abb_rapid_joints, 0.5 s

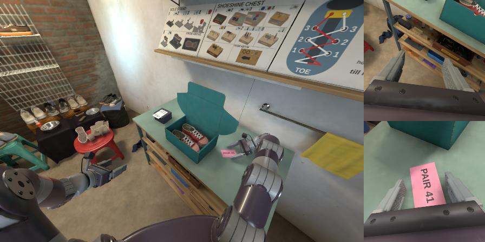R joints 49 68 17 41 -140 -91 -139, 462 -430 18, 18 77 -62, 97 -23 0, 82. L joints 37 -11 36 128 -89 -48 -146, 393 234 173, 70 -39 -59, -49 -87 -1, 77. Torso joints 602. Base. Camera 24 -17 709, 76 -14 -64, -18 -98 0
T_ROB_R: MoveAbsJ [48.7,67.8,16.7,41.1,-140.2,-90.7,-138.6], vmax, fine, tool0;
T_ROB_R: g_MoveTo 81.9;
T_ROB_L: MoveAbsJ [37.3,-11.4,36.4,127.9,-88.8,-47.8,-146.0], vmax, fine, tool0;
T_ROB_L: g_MoveTo 77.0;
Set_torso [602.4];
Set_base [0.0,0.0,0.0];

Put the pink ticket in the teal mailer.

T_ROB_R: MoveAbsJ [48.4,67.2,17.6,42.0,-139.7,-90.1,-139.1], vmax, fine, tool0;
T_ROB_R: g_MoveTo 50.5;
T_ROB_L: MoveAbsJ [37.3,-11.4,36.3,127.9,-88.9,-47.7,-145.7], vmax, fine, tool0;
Set_torso [601.6];
Set_base [0.0,0.1,0.0];
